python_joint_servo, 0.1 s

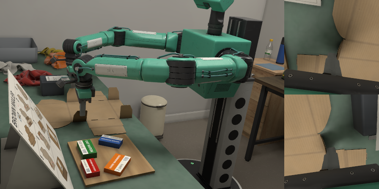R joints 91 24 -92 68 -85 85 -137, 726 -131 879, -1 9 -100, 1 -100 -9, 0. L joints 97 27 -102 70 103 -79 42, 724 159 880, 0 -10 -100, 0 -100 10, 0. Torso joints 530. Base. Camera 899 1267 1395, -34 -87 -35, -94 33 8
right.servo_j([1.587, 0.416, -1.605, 1.185, -1.477, 1.489, -2.385])
right.gripper.move(0.000)
left.servo_j([1.689, 0.465, -1.786, 1.222, 1.796, -1.385, 0.728])
left.gripper.move(0.000)
torso.move(0.530)
base.move(0.000, 0.000, 0.000)

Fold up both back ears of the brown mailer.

right.servo_j([1.574, 0.371, -1.587, 1.174, -1.468, 1.458, -2.360])
left.servo_j([1.677, 0.422, -1.776, 1.211, 1.825, -1.349, 0.755])
